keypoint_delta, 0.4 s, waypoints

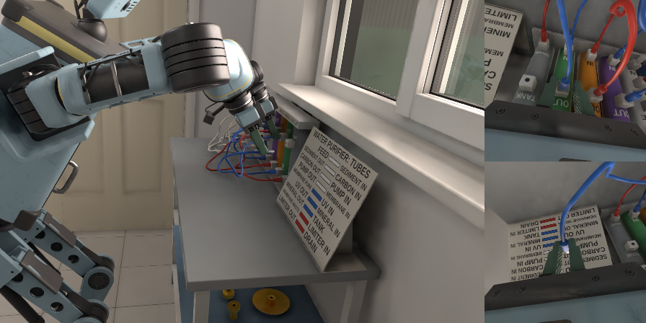R 76 314 953, 50 86 9, -21 2 98, 13. L 133 347 1216, 49 87 9, -19 0 98, 28. Base. Camera 524, 3 35 94, 100 -8 0

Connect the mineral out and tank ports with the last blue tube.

R494501525498500512504499485 L483488500500499504502498495 B500500500
